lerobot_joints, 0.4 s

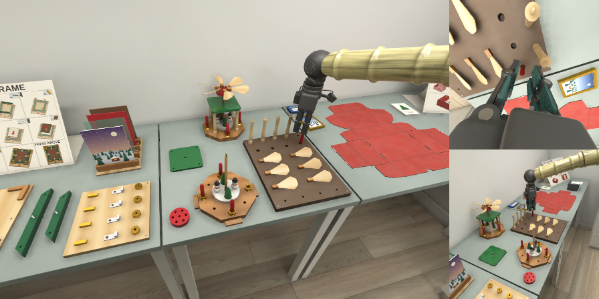R joints 116 30 56 85 -65 -73 -31, 856 -157 98, 1 0 -100, 97 -25 1, 26. Torso joints 538. Camera 133 14 575, 74 13 -66, 17 -99 0
{"j1.pos": 116.2, "j2.pos": 29.9, "j3.pos": 55.6, "j4.pos": 84.6, "j5.pos": -64.9, "j6.pos": -73.1, "j7.pos": -31.3, "grip.pos": 24, "t1.pos": 538.3}

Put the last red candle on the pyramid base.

{"j1.pos": 115.3, "j2.pos": 29.7, "j3.pos": 54.6, "j4.pos": 85.0, "j5.pos": -65.3, "j6.pos": -71.4, "j7.pos": -30.5, "grip.pos": 24, "t1.pos": 538.3}
